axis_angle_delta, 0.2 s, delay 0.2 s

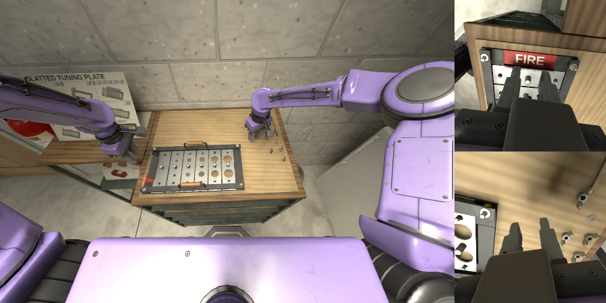R 537 -125 82, 1 0 -100, 45 -89 0, 28. L 409 353 130, -1 0 -100, 100 -4 -1, 28. Base. Head 0 58. Camera 119 0 629, 53 0 -85, 0 -100 0

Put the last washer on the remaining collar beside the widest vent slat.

right position: 1.5 -10.2 -0.2; rotation: -0.02 0.02 1.00 18.6
left position: 0.0 0.0 0.0
base: 0.0 0.0 0.0
